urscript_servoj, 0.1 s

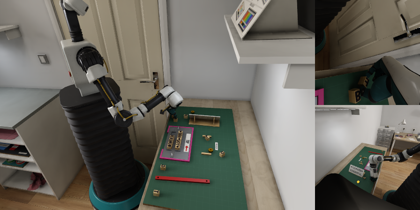R joints 7 25 101 63 -89 -93, 432 -251 35, 34 3 -94, -10 99 0, 13, tips 15 28 124, 16 67 125, 7 44 74, -10 40 66, -21 39 60. Torso joints 459. Base. Camera -93 -1199 789, 34 78 -52, 89 -45 -9
servoj([0.1284, 0.4342, 1.7626, 1.0985, -1.5474, -1.6154])
rq_move(221)
set_thumb([0.015, 0.028, 0.124])
set_index([0.016, 0.067, 0.125])
set_middle([0.007, 0.044, 0.074])
set_ring([-0.010, 0.040, 0.066])
set_little([-0.021, 0.039, 0.060])
set_torso([0.459])
set_base([0.000, 0.000, 0.0000])

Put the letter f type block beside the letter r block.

rq_move(232)
set_thumb([0.015, 0.031, 0.124])
set_index([0.015, 0.064, 0.125])
set_middle([0.006, 0.044, 0.074])
set_ring([-0.010, 0.040, 0.065])
set_base([0.000, 0.000, 0.0002])
